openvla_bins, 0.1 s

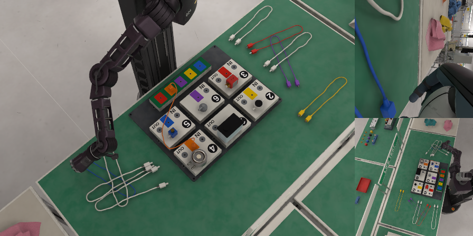R -408 184 1540, -57 0 82, -51 78 -35, 13, tips 13 21 104, 13 57 105, 5 37 62, -9 34 55, -18 33 50. Base. Camera 1486, -5 -44 -90

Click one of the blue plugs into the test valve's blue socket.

126 130 136 131 125 131 43 128 128 128 128 128 128 128 128 128 128 128 128 128 128 128 128 128 128
